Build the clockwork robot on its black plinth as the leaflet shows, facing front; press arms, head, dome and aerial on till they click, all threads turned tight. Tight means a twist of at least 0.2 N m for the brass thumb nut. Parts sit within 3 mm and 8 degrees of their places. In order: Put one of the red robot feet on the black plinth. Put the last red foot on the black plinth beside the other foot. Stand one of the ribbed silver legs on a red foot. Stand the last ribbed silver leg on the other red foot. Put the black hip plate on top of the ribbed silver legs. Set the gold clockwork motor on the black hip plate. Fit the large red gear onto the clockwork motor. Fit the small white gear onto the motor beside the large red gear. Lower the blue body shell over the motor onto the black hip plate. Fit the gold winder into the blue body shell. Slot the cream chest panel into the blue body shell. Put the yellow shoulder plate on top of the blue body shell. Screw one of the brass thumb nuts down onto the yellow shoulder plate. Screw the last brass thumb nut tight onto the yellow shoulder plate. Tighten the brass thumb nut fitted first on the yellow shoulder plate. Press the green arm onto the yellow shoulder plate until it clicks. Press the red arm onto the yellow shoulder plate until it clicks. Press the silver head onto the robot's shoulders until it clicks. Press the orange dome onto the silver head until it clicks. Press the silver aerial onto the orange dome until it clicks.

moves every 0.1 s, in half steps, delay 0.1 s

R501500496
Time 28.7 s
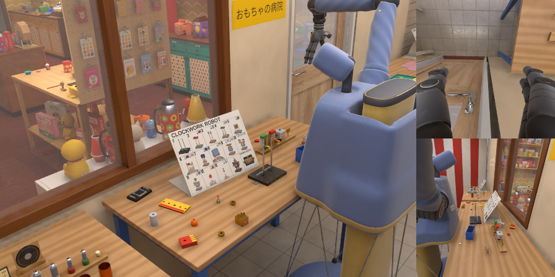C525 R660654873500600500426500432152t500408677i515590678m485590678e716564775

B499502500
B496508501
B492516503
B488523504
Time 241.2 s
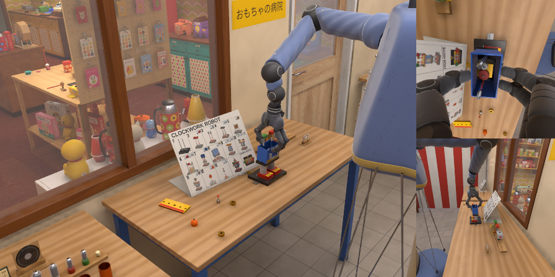C525 R562705673492599509570512429051t500462667i515536664m485536664e623575746

hold
Rt500510496i500493497m500494497
hold
Ri500494498
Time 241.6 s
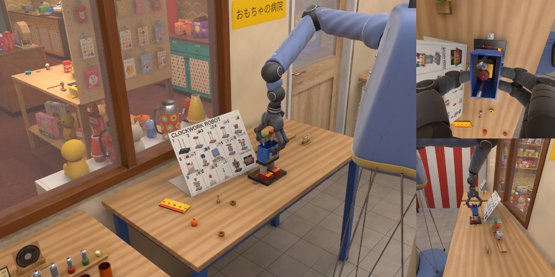C525 R562705673491599509570512429051t500461666i515535662m485535662e623575746

hold
hold
hold
R498498498500500498500
R498496500497500497500
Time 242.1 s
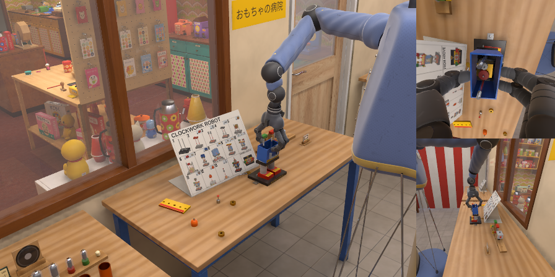C525 R562705673492599509570512429051t500462665i515535662m485535662e623575746

R496494499495500495500
R498492502497502495500
R496492501497500495500
R498496500497500497500
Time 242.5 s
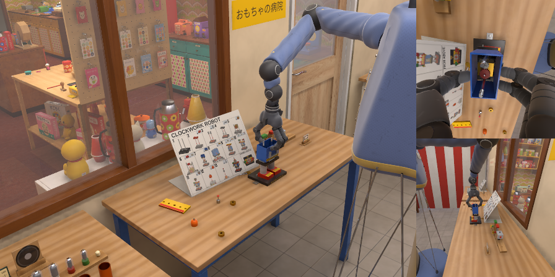C525 R561703673495600506569508428051t500462665i515535662m485535662e623574746

hold
hold
hold
hold
R500504498498500498500
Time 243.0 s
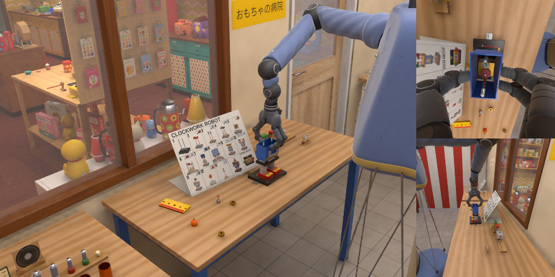C525 R560703674496600504570506428051t500462665i515535662m485535662e624574746

R502508498499500496500
R502510498499500496500
R500508498
R500508498
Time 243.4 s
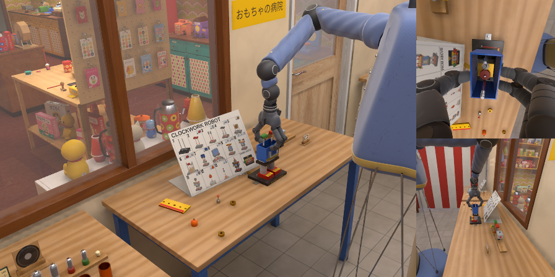C525 R561705674498600503570504428051t500462665i515535662m485535662e623574746

R501510496
hold
hold
hold
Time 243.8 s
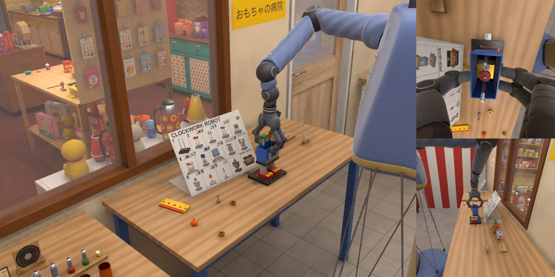C525 R561706674498600503570503428053t500460666i515536663m485535663e623576746

Rt500507498i500495499m500495499
Rt500503500i500498500m500498500
Rt500499501i500501501m500501501
Rt500498503i500502504m500502504
Rt500497506i500503506m500503506
Rt500496506i500504507m500504507
Rt500491509i500511512m500511512
Rt500489506i500514511m500514511
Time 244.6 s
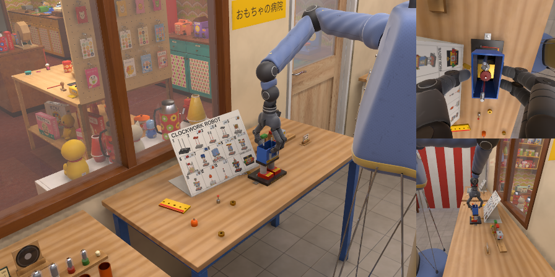C525 R561706673499600503570503428066t500454674i515542672m485542672e623575746

Rt500492503i500513508m500513508
Ri500505502m500505502
Rt500499499i500500499
Rm500499499
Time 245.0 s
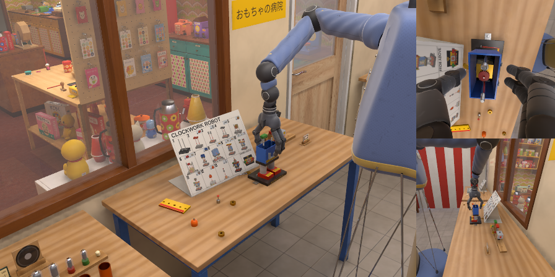C525 R561706674499600503570503428085t500446677i515554679m485554679e623576746

hold
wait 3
R503478497
R501452496500502500500
R493426496500514500500e508454502
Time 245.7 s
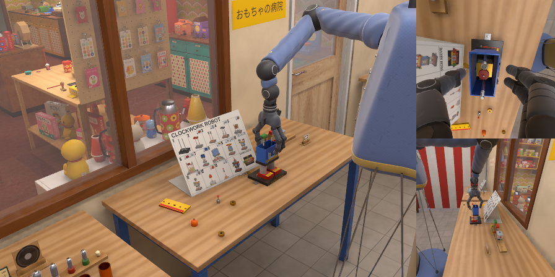C525 R561701673498600503569503428084t500446677i515553678m485553678e624573746

R480414498500530500500e500442498
R450424495500548500500e472434486
R420446493498562500500e445436472
R408476492498570500500e435464468
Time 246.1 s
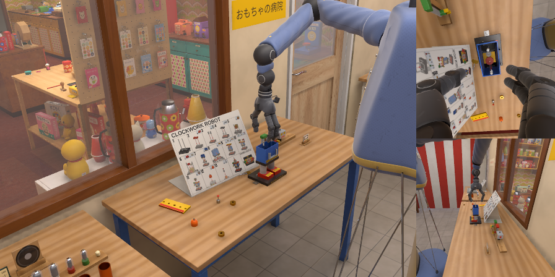C525 R553686673498600503547503412084t500446677i515553678m485553678e622563745

R413506493498572502500e442504473
R431544495498574502500e449540479
R447576497498576502500e458562485
R464598496498578502500e471576492
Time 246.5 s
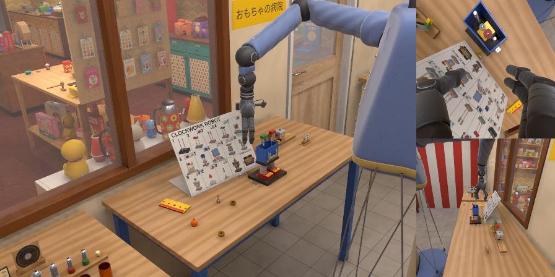C525 R535691673500600501491501400084t500446677i515553678m485553678e608562739

R479608495498578502500e479584491
R491614496500568502500e487586493
R498612498500556502500
R499592496499534504500e505580497
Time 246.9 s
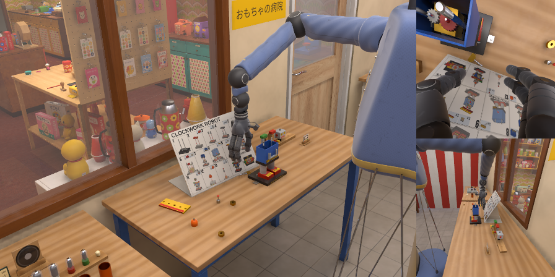C525 R530714673501600500440501420084t500446677i515553678m485553678e602579736

R503580495500514502500
R503556497
R502538498
R502518498
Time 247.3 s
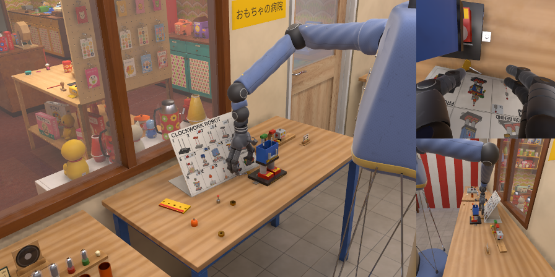C525 R530730673501600500432500427084t500446677i515553678m485553678e601594734

R503508497
hold
hold
hold
R500516498
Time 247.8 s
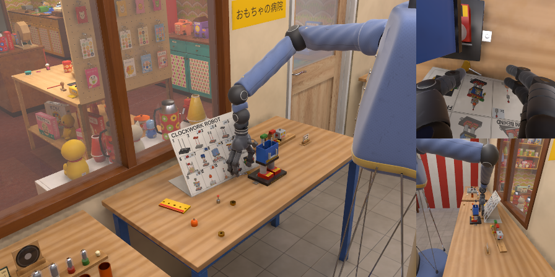C525 R530731673500600500432500427084t500446677i515553678m485553678e601595734

R502530498502500502500
R502530500
R500522500
R500514498
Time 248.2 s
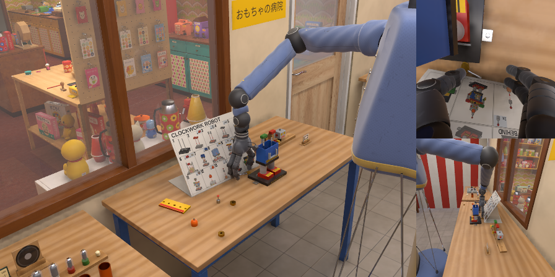C525 R530736673500600500432500427084t500446677i515553678m485553678e601598734

hold
hold
hold
R503502497
R501506496
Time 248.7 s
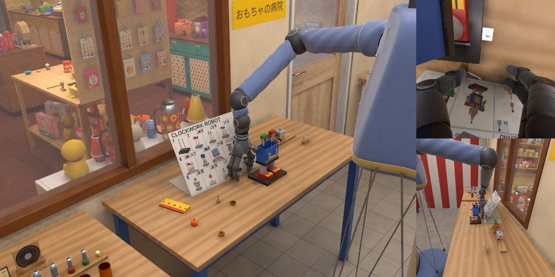C525 R530738673499600500432500427084t500446677i515553678m485553678e601599733

R500508498
R500508498
R500510498
R500510498
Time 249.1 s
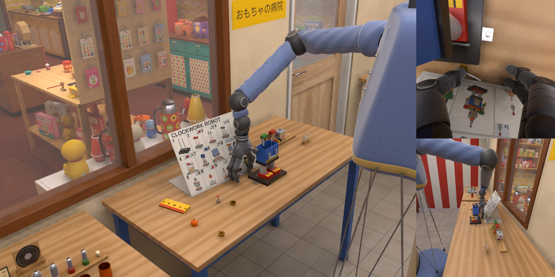C525 R530739673500600500432500427084t500446676i515553678m485553678e601600733

R500500498
hold
hold
hold
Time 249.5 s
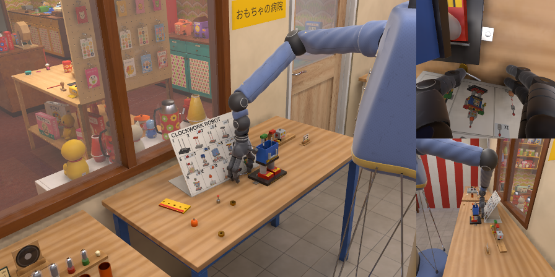C525 R530739673500600501432500427084t500446676i515553678m485553678e601600733

Rt500499500
hold
R499500496
R495502493
R490502488
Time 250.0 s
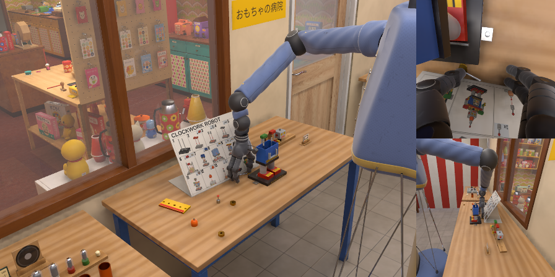C525 R530739673500600500432500427085t500445676i515553678m485553678e601600733

R485502484t500501500
R482502480
R477502475
R475502472t500502501
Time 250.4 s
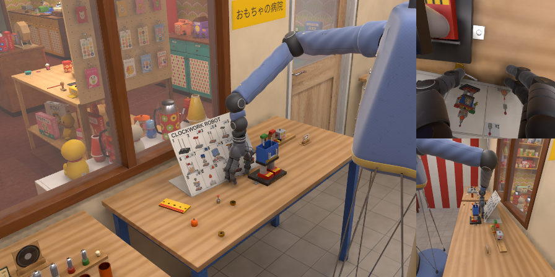C525 R526739669500600501432500427086t500444676i515553678m485553678e596601730

R476502470
R478502469t500503500
R481502465t500503500
R486502462
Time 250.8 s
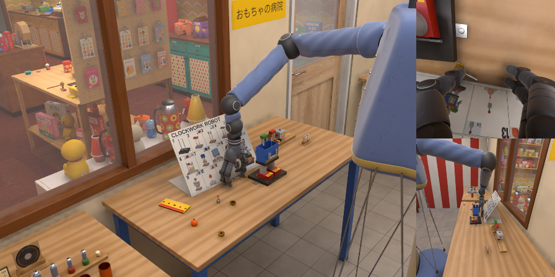C525 R521739663500600501432500427085t500445677i515553678m485553678e591602726

R490502461
R494502460
R497502458
R499502459
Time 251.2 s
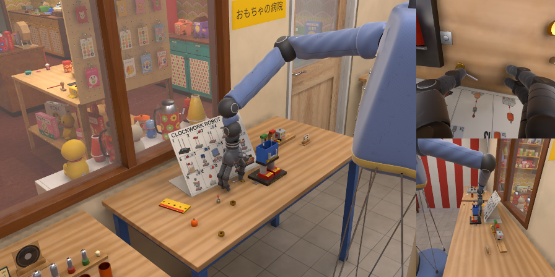C525 R519739655500600501432501427084t500446677i515553678m485553678e586604722

R501502459
R501502457
R500502451
R500502453
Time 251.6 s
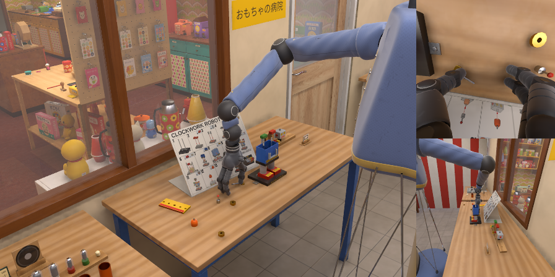C525 R518739646500600501432500427084t500446677i515553678m485553678e582606718

R501502467t500500499
R500502482t500499500
hold
R501500496t500499500
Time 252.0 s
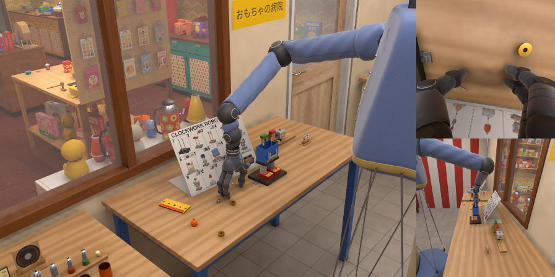C525 R518739640500600501432500427084t500446677i515553678m485553678e579608715

hold
hold
R503488507
R504478519500498500500
R506484536
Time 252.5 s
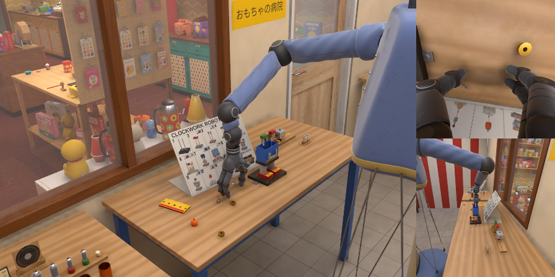C525 R518737643499600500432500426085t500446677i515553678m485553678e581606717

R509496545
R506506536
R504512521e512498511
Re502498502
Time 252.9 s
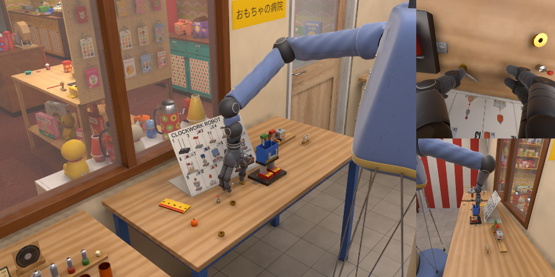C525 R520738651500600500432500426085t500446677i515553678m485553678e585605721

hold
hold
hold
R502504498
R500508498
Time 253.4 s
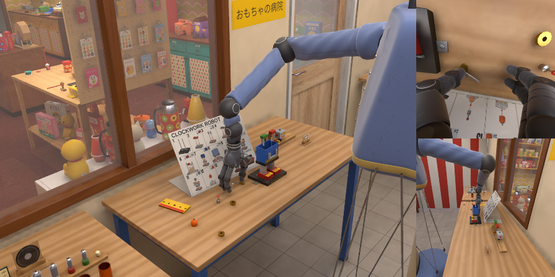C525 R520738651500600500432500426085t500446677i515553678m485553678e585605721

R500510498
R500508498
R500508498
R500500498
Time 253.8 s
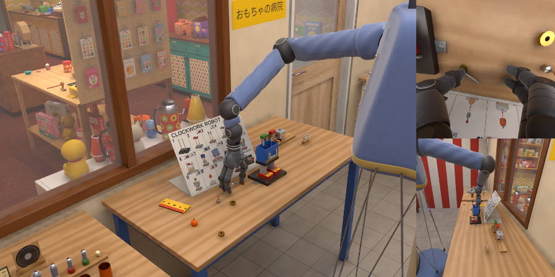C525 R520739651500600500432500426085t500445676i515553678m485553678e585606720

hold
hold
hold
hold
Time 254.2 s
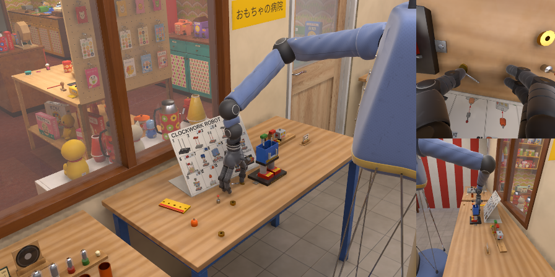C525 R520739651500600500432500426085t500446676i515553678m485553678e585606720

hold
R501502496498500500500
R501504496
R502504492
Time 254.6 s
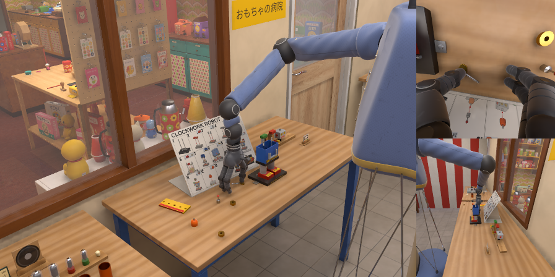C525 R520739651500600500432500426085t500445676i515553678m485553678e585606721

R501504486
R499504477
R496504471
R495502464
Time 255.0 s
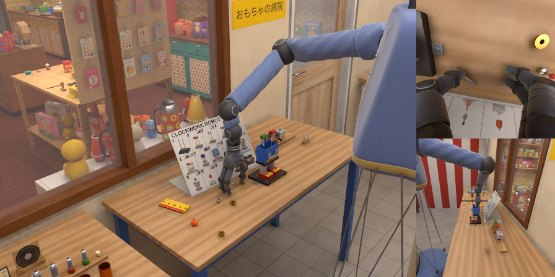C525 R519739647500600500432500426086t500444676i515553678m485553678e583607718

R496502462t500502501
R497502467t500502501
R498502473t500501500
R498500479
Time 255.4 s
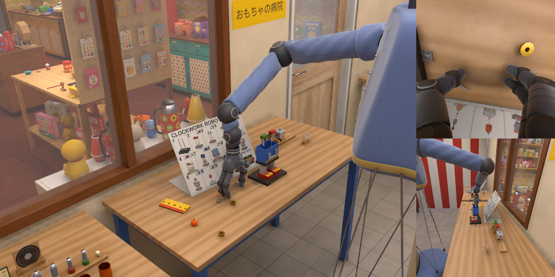C525 R518740640500600500432500426084t500446677i515553678m485553678e580609715

R499500485
Rt500499500
hold
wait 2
R501492496
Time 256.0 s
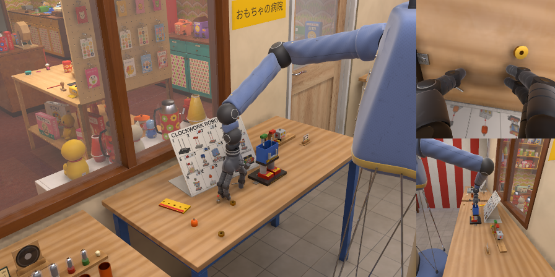C525 R518740639500600499432499426085t500446677i515553678m485553678e579609714

R500486500
R495484513
R490486527e506480511
R487490542
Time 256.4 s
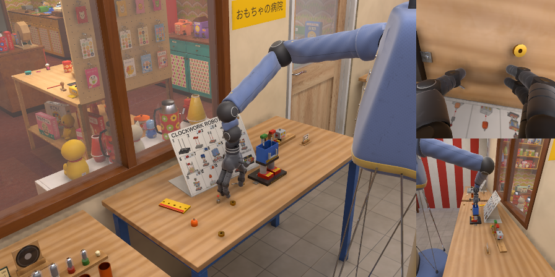C525 R517736641500600499432499426085t500446677i515553678m485553678e580606716

R482496553
R483502551
R488504538
R494510519
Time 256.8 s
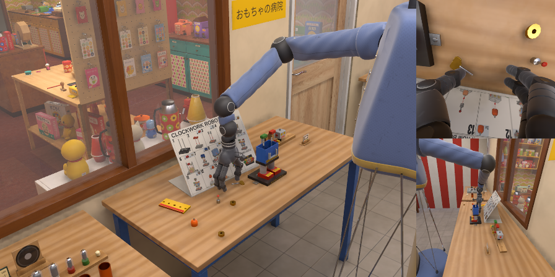C525 R514736652500600499432499426085t500446677i515553678m485553678e583604719

R499514504
R500516498
R500512498
R500508498
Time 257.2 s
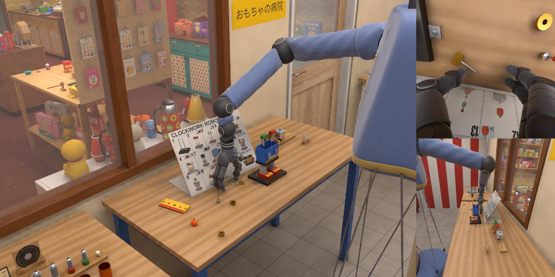C525 R513738654500600499432499426085t500446677i515553678m485553678e584606719

R501504496
R508502493
R513502488
R514500485
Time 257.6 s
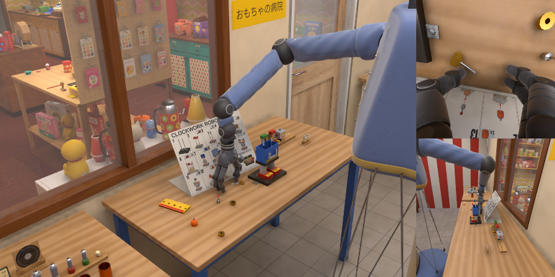C525 R514739653500600499432499426085t500446677i515553678m485553678e584607719

R510500482e491494494
R511502478e490498492
R511500476
R511500478
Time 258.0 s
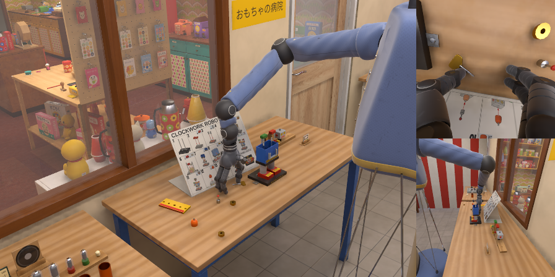C525 R516740650500600500432499426085t500446677i515553678m485553678e583606719

R511500478
R511502478
R511500480
R507500485
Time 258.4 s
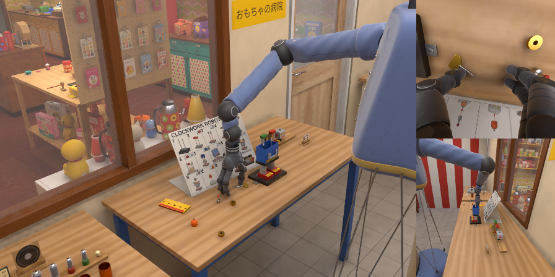C525 R519740645500600500432499426085t500446677i515553678m485553678e582608717

R505502489
hold
hold
hold
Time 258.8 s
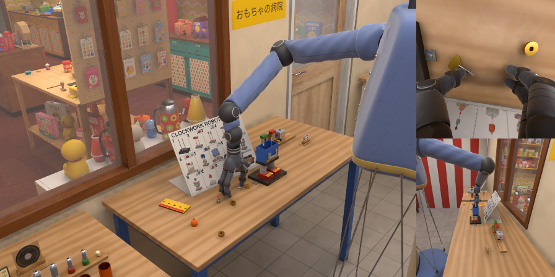C525 R519740643500600499432499426085t500445677i515553678m485553678e582608717

R501500496500504500500
R502500492500510500500
R504500491502514500500
R505500489502518500500
